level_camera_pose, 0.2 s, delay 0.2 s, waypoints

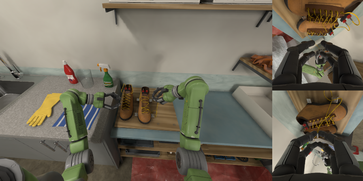R 128 458 451, -49 72 49, -18 46 -87, 1, tips 19 -8 146, 18 9 147, -18 6 147, -18 -6 147. L -114 489 437, 85 44 30, 1 -56 83, 15, tips 19 15 146, 18 -15 146, -18 -15 147, -18 15 147. Base. Camera 719, 0 67 74, 100 -1 0
R532614363451572549482546413001t500500500i500500500m500500500r500500500 L472622359585544530501444583015t500500500i500500500m500500500r500500500 B500500500

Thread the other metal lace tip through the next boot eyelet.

R531615362454573550499556417000t500506498i500491496m500491496r500509496 L472622359584545529501444583015t500501500m500501500r500499500 B499499500
